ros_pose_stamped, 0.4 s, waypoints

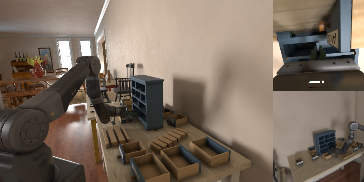R 117 717 856, 73 64 -25, -66 75 1, 7. Base. Camera 533 -231 1252, -38 90 -21, 93 38 -4
pose: {position: {x: 0.1172, y: 0.7172, z: 0.8556}, orientation: {x: -0.276, y: 0.741, z: 0.220, w: 0.571}}
gripper: {position: 0.0074}
base: {forward: 0.0000, left: 0.0000, turn_left: 0.000}

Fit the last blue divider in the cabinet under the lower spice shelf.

pose: {position: {x: 0.1532, y: 0.7484, z: 0.8558}, orientation: {x: -0.276, y: 0.741, z: 0.220, w: 0.571}}
gripper: {position: 0.0004}
base: {forward: -0.0001, left: 0.0001, turn_left: 0.000}
